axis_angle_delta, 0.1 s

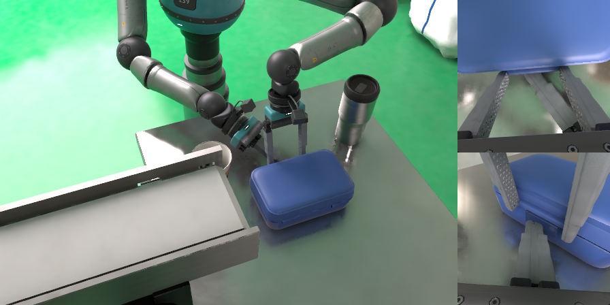R 327 389 28, 16 93 -33, 99 -17 -1, 0. L 329 388 56, 21 20 -96, 71 -70 1, 69. Camera 1006 556 883, -59 -27 -76, -42 91 0

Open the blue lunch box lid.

right position: 0.4 0.3 -0.4; rotation: -0.65 0.04 -0.76 0.4; gripper: 0.0
left position: -0.5 -0.6 0.6; rotation: -0.69 0.69 -0.20 1.0; gripper: 6.0
